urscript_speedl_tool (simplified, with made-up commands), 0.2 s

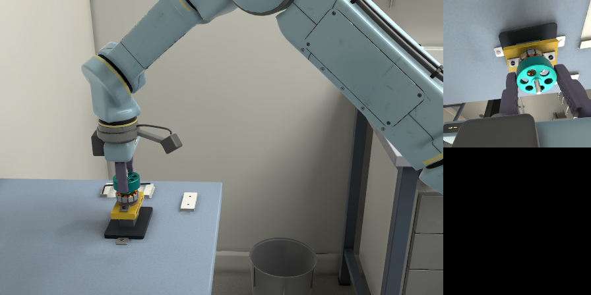R -172 408 789, -1 100 0, 1 0 100, 45. Base. Camera 502, 0 40 92, 100 1 0

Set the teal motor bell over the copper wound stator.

speedl(in_tool([0.005, 0.002, 0.016, 0.00, 0.00, 0.00]), a=5)
rq_move(127)
set_base([0.000, 0.000, 0.00])
